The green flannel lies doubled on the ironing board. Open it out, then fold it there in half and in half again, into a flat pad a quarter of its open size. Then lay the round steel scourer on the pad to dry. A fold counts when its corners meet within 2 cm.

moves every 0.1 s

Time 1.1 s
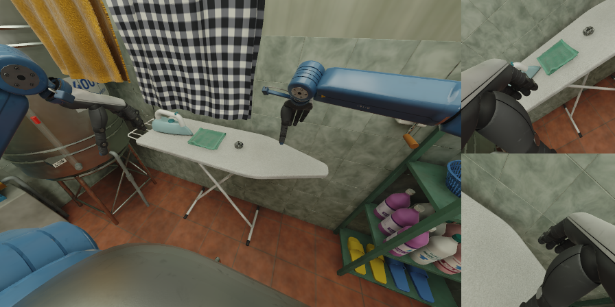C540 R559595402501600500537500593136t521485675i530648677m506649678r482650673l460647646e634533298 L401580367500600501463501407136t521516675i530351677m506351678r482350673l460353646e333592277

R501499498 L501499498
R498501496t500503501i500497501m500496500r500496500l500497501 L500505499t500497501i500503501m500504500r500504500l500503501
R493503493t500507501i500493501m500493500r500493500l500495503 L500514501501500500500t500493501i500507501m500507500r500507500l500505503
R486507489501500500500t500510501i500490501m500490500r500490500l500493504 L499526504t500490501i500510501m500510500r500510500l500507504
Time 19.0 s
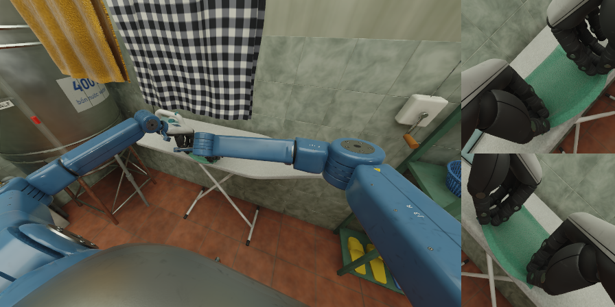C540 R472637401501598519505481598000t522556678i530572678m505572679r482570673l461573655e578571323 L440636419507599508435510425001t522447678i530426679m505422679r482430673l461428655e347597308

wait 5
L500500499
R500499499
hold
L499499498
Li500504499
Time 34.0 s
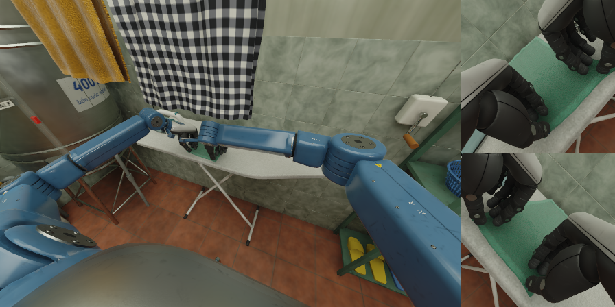C540 R475638409500600510505490599012t520547677i530581678m506581678r482582673l461582656e577568324 L443636424507600507435510425010t521451677i530420678m506419678r482418673l460415655e350596313

Ri500494500m500495500r500495500l500494499 Lt501495499i500506499m500505500r500505500l501505500
Ri500494500m500495500r500495500l500494500 Lt501498499i500506499m500505500r500505500l501505500
Ri500494500m500494500r500495500 Li500506499m500505500r500506500l500505500
Ri500495499m500494499r500495500 Lm500505500r500506500l500505500
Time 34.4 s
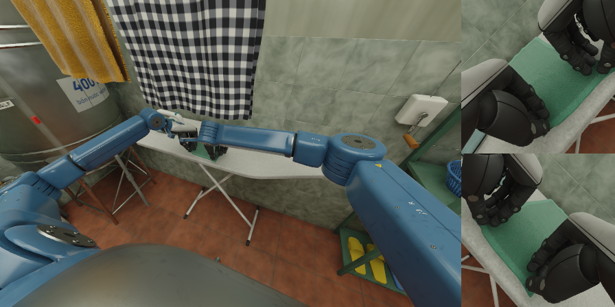C540 R475638409500600510505490599005t520547677i530573679m506574678r482575673l460574655e577568324 L443636424507600507435510425000t521448677i530428678m506426678r482425673l461422655e350596313

Rt501507499i499498499m500499499r500495500 Lt500498500i500501500m500501500r500505500l500505500
Ri499499499m500500499l500499500 Lt501496499m500500499
Rt501507499 Lt501495499m500500499
Rt501505499
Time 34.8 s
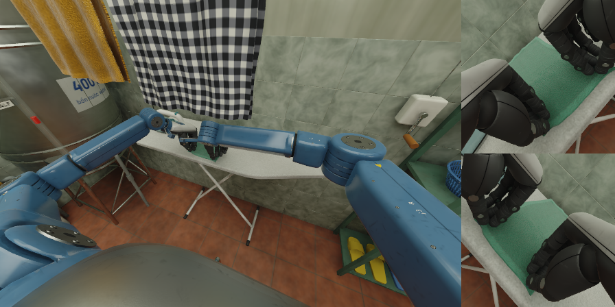C540 R475638409500600510505490599000t521551677i529570677m506571677r482570673l461573655e577568324 L443636424507599507435510425000t521446676i530429678m506427677r482430673l461427655e350596313

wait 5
R501500500 L500499499
hold
R501499499 L500498499
hold
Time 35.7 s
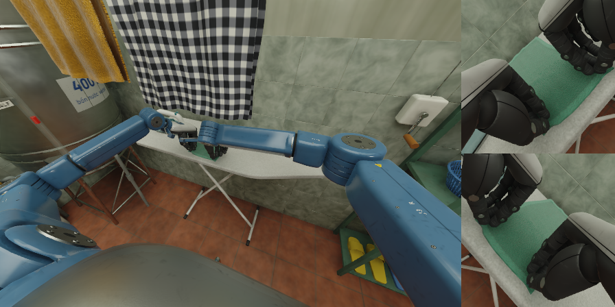C540 R475638408500599510505490599000t521553676i529570677m506571677r482570673l461573655e577568324 L443636424507599507435510425000t521445676i530429678m506428677r482430673l461427655e350596313

hold
R501499499500500500500
hold
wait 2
L500500499
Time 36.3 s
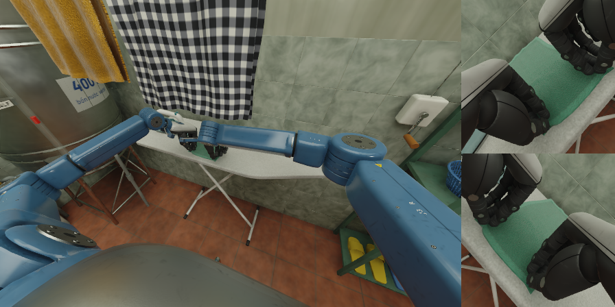C540 R475638408500600510505490599000t521553676i529571677m506571677r482570673l461573655e577568324 L443636424507599507435510425000t521445676i530429678m506428677r482430673l461427655e350596313

hold
hold
hold
R500493497 L500493497
R499485495 L499486495
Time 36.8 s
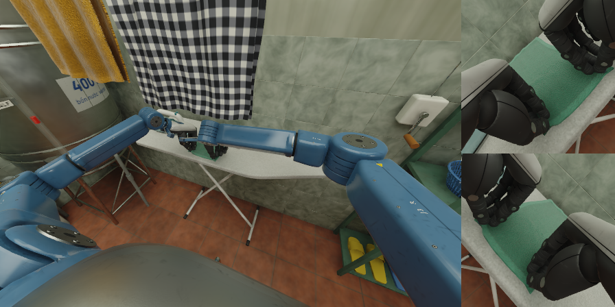C540 R475637408500599510505490599000t521553676i529571677m506571677r482570673l461573655e577567324 L443636423507599507435510425000t522445676i530428678m506428677r482430673l461427655e349596312

R498481494i500499500 L498482494
R498483494 L499484494
R499490496e495501501 L499490497
R501496498 L500496499
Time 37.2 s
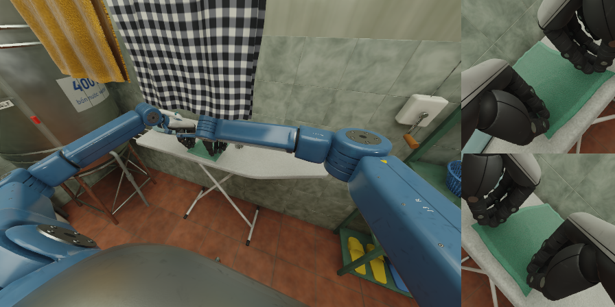C540 R474631407501599510505490599000t521553676i529571678m506571677r482570673l461573655e578564324 L442630422507599508435510425000t522445676i530428678m506428677r482430673l461427655e348592312

Ri500501500m500501501r500504500l500504500 Li499500499r500496500l500496500
hold
Rm500501500
Li500501500
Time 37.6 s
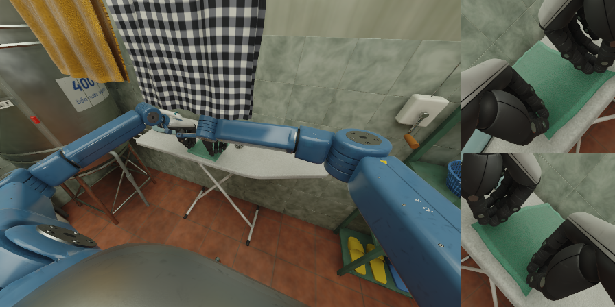C540 R475631406500599510505490599000t521553676i529572678m506572678r482573673l461576655e578564324 L442630422507599507435510425000t521444676i530427678m506428677r482426673l461423655e348592312

hold
L500498498t500499500
hold
hold
hold
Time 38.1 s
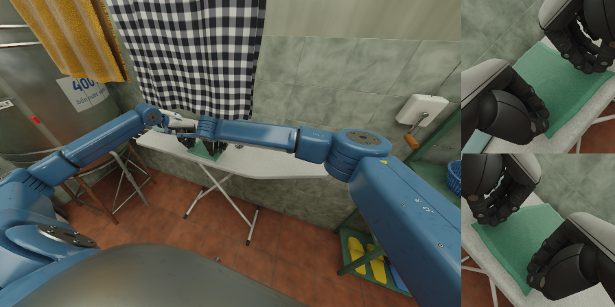C540 R475631406500599510505490599000t521553676i529572678m506573677r482574673l460577655e578564324 L442630422507599507435510425000t521444676i530427678m506428677r482426673l461423655e348592312

R500501500499500500500t500500499i500502500m500502500r500502500l500502500 L502500500499500501500t501500500i500499500m500498501r500498500l500498500
R501503502498499500500t500495500i500509501m500509501r500509500l500509500 L503502501499501502500t500506500i500490501m500491501r500491500l499491501
R501503503498498500500t500489501i500516501m500514500r500514500l500510500 L504503502499502502500t500512500i500491499m500486500r500486500l500485500
R502503503498498500500t500488501i500520502m500514500r501510499l500513500 L503503502498502502500t500514500i500486500m500487499r501490499l500488500
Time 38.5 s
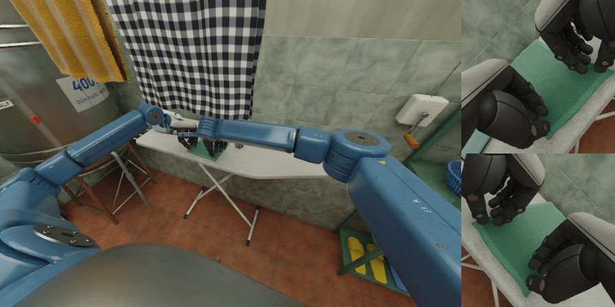C540 R475632408501600508503492600010t521549676i529580678m506581678r482581673l461584655e577565324 L443631423505600506434508426008t521449676i530420678m506420678r482418673l460415656e350594314

R501503502498499500500i500512499m500512500r500511500l501510500 L503503502498501502500i500488500m500488500r500489500l501491499
R501503501498499501500i500505499l500509500 L503503501499501502500r500493500l500494500
R501503501498498501500 L503503501499502502500
R502504502498498500500r500502500 L502502501499502501500
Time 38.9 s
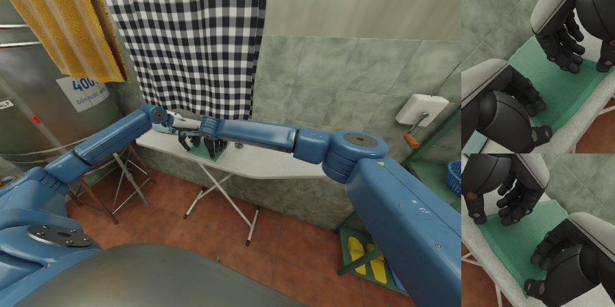C540 R475635409500600503501497600030t521541677i530592678m506592678r482592673l461596655e577566324 L444633424502600503431503427029t521459676i530409678m506408678r482407673l461404655e353596317

R501505501 L502504501499501501500i500499500
R500506500499500500500 L501507500
R500507500 L501507500
R501507499 L501506499500500500500
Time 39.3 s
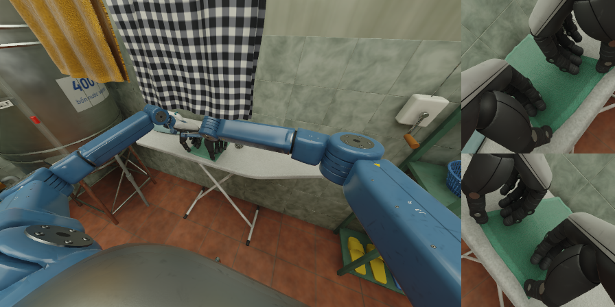C540 R475638409500600502500498600030t521541677i530592678m506592678r482593672l460596655e576567324 L444636424502600501431502428030t521460676i530408678m506408678r482407673l461404655e354598318

R501504498
L500502498
hold
R501502499m500499500
Rt500502500i500499500m500498500r500499500l501497500 Lt500499501i500502500m500501501r500502500l500502500
Rt500505500i500496500m500495500r500496500l501494500 Lt500496500i500506500m500505500r500505500l500505500
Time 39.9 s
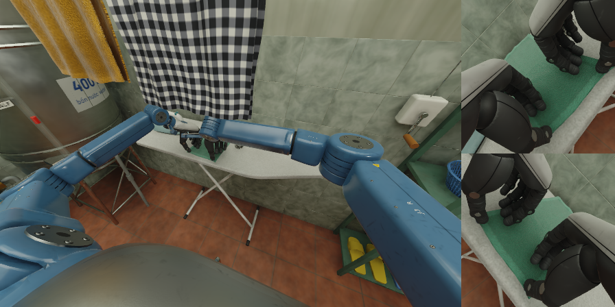C540 R475638410500600502500498600030t521541677i529592678m506592678r482593672l460596655e575568324 L444637425502600502431502428030t521459676i530408678m506408678r482407673l461404655e354598319

Ll500505500
Rt500506500i500495500m500495500r500495500l500494500 Lt500494500i500507500m500506500r500505500l500505500
Rt500501500i500495500m500495500r500495500l500494500 Li500507499m500505500r500505500l500505500
Ri500495500m500495500l500494500 Lt500495500i500508499m500505500r500505500l500505500
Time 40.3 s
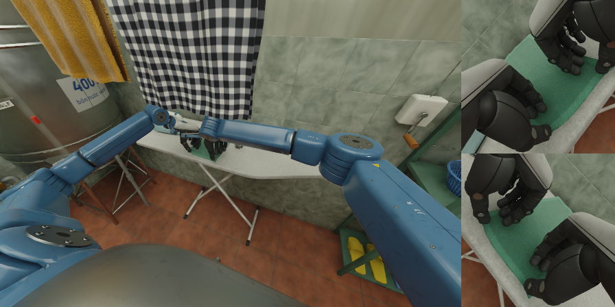C540 R475638410500600502500498600024t521542677i530587678m506587678r482587672l461588655e575568324 L444636425502600502431502428021t521456677i530414679m506414678r482414673l460411655e354598319

Rt500500499i500494500m500494500r500495500l500494500 Lt500494499i500508499m500506499r500505500l500506500
Ri500494500m500494500r500495500l500494500 Lt500493500i500506500m500506500r500505500l501506500
Ri500494500m500494500r500495500l500494500 Lt500498500i500506500m500506500r500505500l501506500
Ri500493499m500494499r500495500l500494500 Li500507500m500506500r500505500l500506500
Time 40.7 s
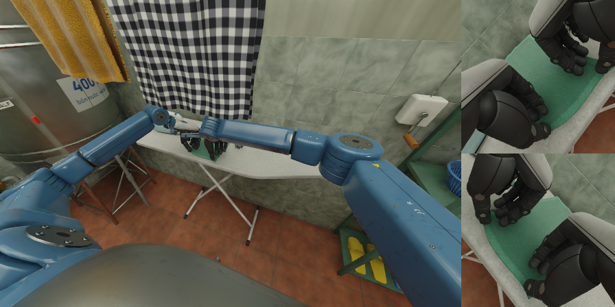C540 R475638410500600502500498600020t521541677i530582679m506582679r482582673l461581655e575568324 L444636425502600501431502428013t521453678i530419679m506419678r482419673l461418655e354598319

Ri500492499m500493499r500495500l500494500 Li500508499m500507499r500505500l500505500
Ri500493499m500493499r500495500l500495500 Li500509499m500507499r500505500l500505500
Ri500494500m500494500r500495500 Li500508498m500506499r500505500l500505500
Ri500494500m500494500r500495500 Lt501499499m500506499r500505500
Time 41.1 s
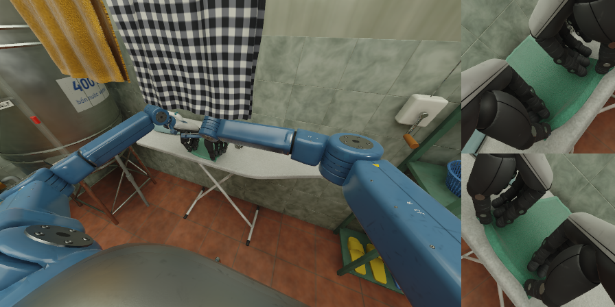C540 R475638410500600502500498600013t521541677i530575678m506575678r482576673l461574656e575568324 L444636425502600501431502428007t521454677i531426679m506425678r482426673l461424655e354598319

Rt501504500i500496499m500499499r500495500 Lt501492499i499504499m500501500
Rt501509499i500496498m500497498 Lt501490498i499504499m500500499
Rt501510499i500497499m500497499
Lt500492498i499504498m500502499
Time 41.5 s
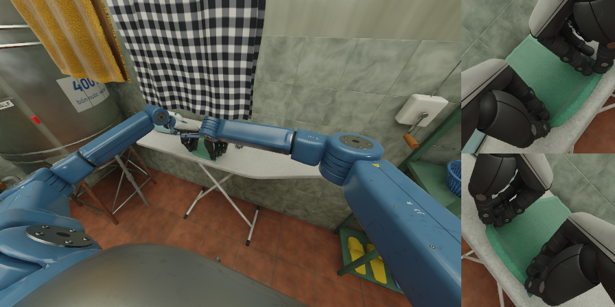C540 R475638410500600502500498600002t521546677i529564676m505573678r482570673l461573656e575568324 L444637425502600501431502428000t522449677i530429678m506427678r482430673l461427655e354598319

Rt501507499i500503501m500496500
Rt500506499i500501500
Rm500496499
Rt500505499
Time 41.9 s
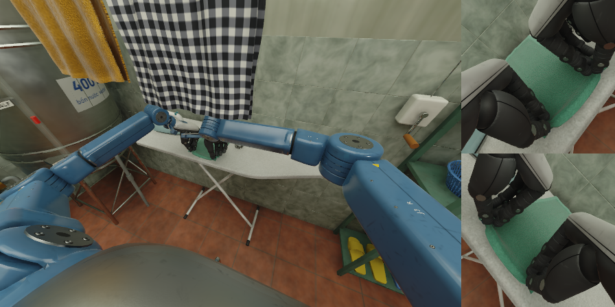C540 R475638410500600502500498600000t521549676i529564676m505570678r482570673l461573656e575568324 L444637425502600501431502428000t521450677i529431677m505428678r482430673l461427655e355598319

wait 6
R502501498 L500501499
hold
hold
hold
R501492495502501500500 L498492495502499499500
R499483491504501500500 L496483492503499498500
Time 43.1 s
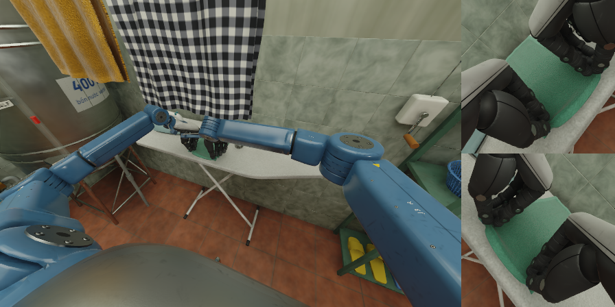C541 R475637409500600503501497600000t521549676i529564676m505569678r482570673l461573656e576567324 L444636424502600502431503427000t521449677i529434676m505428677r482430673l461427655e354597317

R498478489504501500500 L496478490503499497500
R498480490503501500500 L497480490502499497500
R499488494 L499488494
R500495498
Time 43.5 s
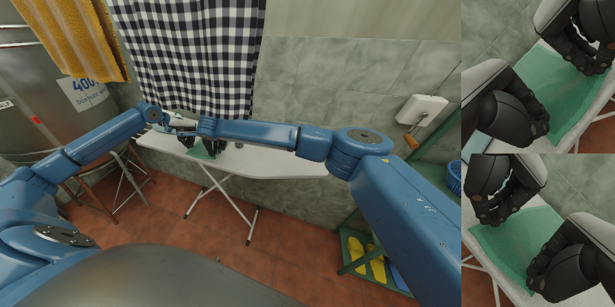C540 R474630406500600508502492600000t521549676i529564676m505569678r482570673l461573656e578563324 L443628421505600506433508427000t520449677i529434676m506429677r482430673l461427655e349592314

R500499499500500500500 L500499500500500500500t502494499i501495501m500499500r500496500l500496500
L500499499i501495501
Li500496501
Lt502495499i500496501r500499500
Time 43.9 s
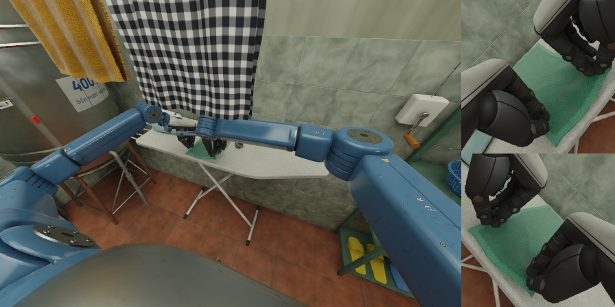C541 R474630406500600508502492600000t521549676i529564676m505569678r482570673l461573656e578563324 L443628421506600506433508427000t520448677i530433677m506428677r482426673l461424655e349592314

hold
R501499499
Lt501496499i501496501
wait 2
L500500499t501498499i500497500m500498501r500499500l500499500
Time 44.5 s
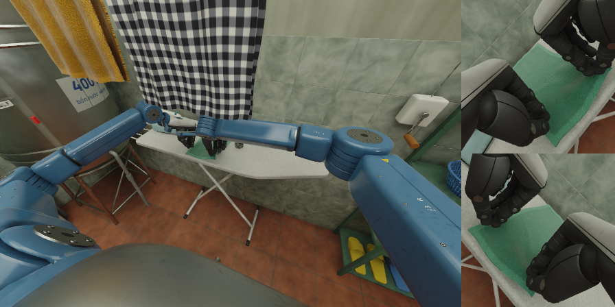C540 R474630406500600508502492600000t521549676i529564676m505569678r482570673l461573656e578563324 L443628421506600506433508427000t520447677i530432677m506428677r482426673l460423655e349592314

L500502499500500501500t501504499i501487502m500490501r500491501l499491501
L501503498499500501500t501513500i502476502m500482501r500481501l500482500
L501502498499500501500t501517500i501475500m500477501r501484500l501479500
L501502498499501501500i500480500m500485500r501490499
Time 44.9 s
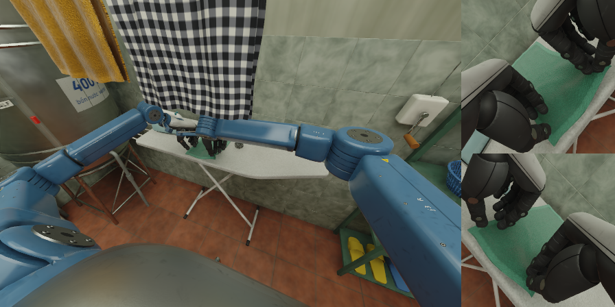C540 R474630406500600508502492600000t521549676i529564676m505569678r482570673l461573656e578563324 L443630421504600504432506427025t521458676i531412679m505411678r482410673l460407656e350593314

L501503498i499490500m500492500r500492499l501492499
L501503499499500501500t500501500i499496500
L501503499
L501502498499500501500m500499500
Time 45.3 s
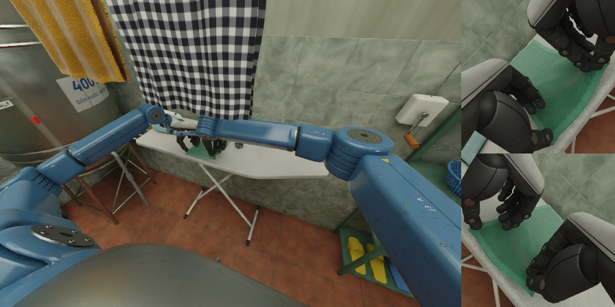C540 R474630406500600508502492600000t521549676i529564676m505569678r482570673l461573656e578563324 L443632421503600503432504427040t521465676i530403678m505403678r482403672l461399655e351594315

L501502498
L501502499500501501500
L501503499500501501500
L501504498499500501500
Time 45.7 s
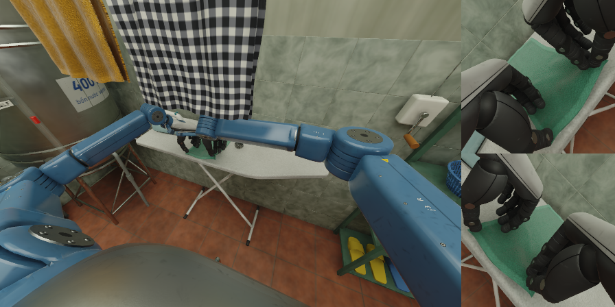C540 R474630406500600508502492600000t521549676i529564676m505569678r482570673l461573656e578563324 L443634421502600502431503428040t521464676i530403678m505403678r482402673l461399655e351595316

L501505498
L500507498
L500507498
L500504498
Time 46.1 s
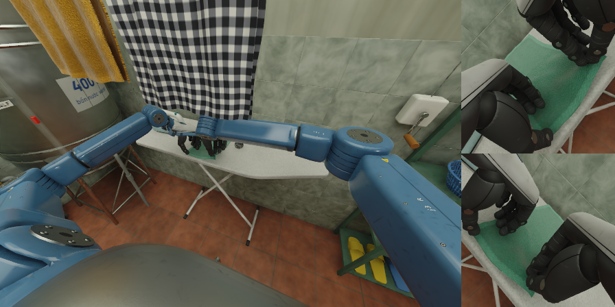C540 R474630406500600508502492600000t521549676i529564676m505569678r482570673l461573656e578563324 L443636421501600501431502427040t521464676i530403678m505402678r482402673l461399655e352596316

hold
hold
Lt500497500i500504500m500504500r500503500l500503500
Lt500496500i500505500m500505500r500505500l500505500
Li500506500m500506500
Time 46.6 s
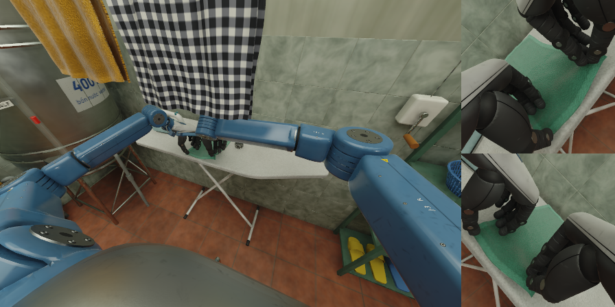C540 R474630406500600508502492600000t521549676i529564676m505569678r482570673l461573656e578563324 L443636421502600501431502427038t521464677i530404678m505405678r482405673l461401655e351596316

Lt500495500i500507500m500506500r500505500l500505500
Lt500495500i500507500m500506500r500505500l500504500
Lt500495500i500508500m500506500r500505500l500504500
Lt500494500i500509499m500506500r500505500l500504500
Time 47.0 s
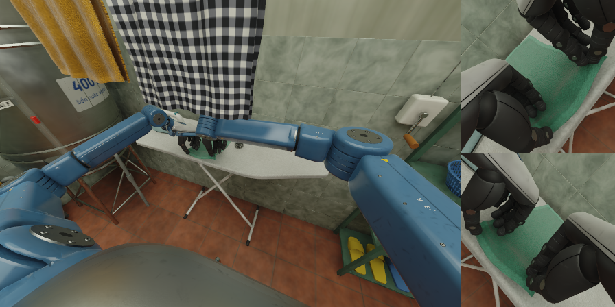C540 R474630406500600508502492600000t521549676i529564676m505569678r482570673l461573656e578563324 L443636421502600502431502427029t521460677i530409679m505411679r482411673l461407655e351596316

L500503498t500494500i500503499m500506500r500505500l500504500
Lt500494500m500507500r500505500l500504500
Lt500497499m500507499r500505500l500504500
Lm500507499r500505500l500504500
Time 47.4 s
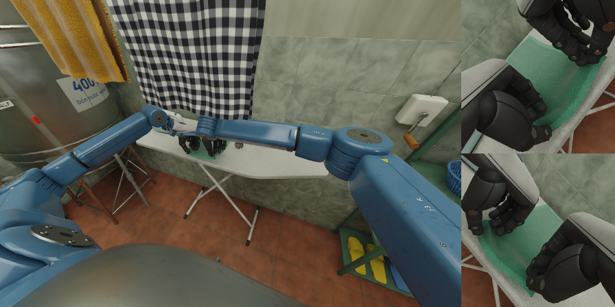C540 R474630406500600508502492600000t521549676i529564676m505569678r482570673l461573656e578563324 L443636421502600501431502427021t521457677i530412678m505418679r482417673l461412655e352596316

Lm500507499r500505500l500504500
Lm500506500r500505500l500504500
Lt500497500i500501500m500502499r500502500l500505500
Lt501494499i500502499r500501500
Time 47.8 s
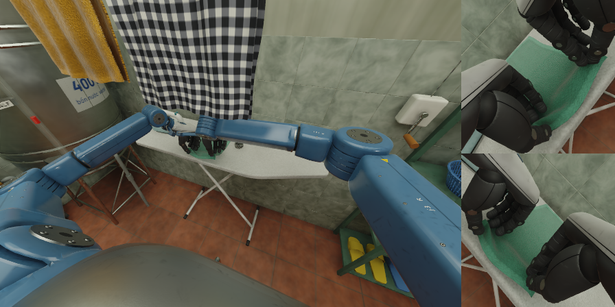C540 R474630406500600508502492600000t521549676i529564676m505569678r482570673l461573656e578563324 L443636421502600502431502427018t521457677i530413678m505422679r482423673l461417655e352596316

Li500502499m501502498l500503500
Li500502500r500501500
hold
Lm500501500
Ll500501500
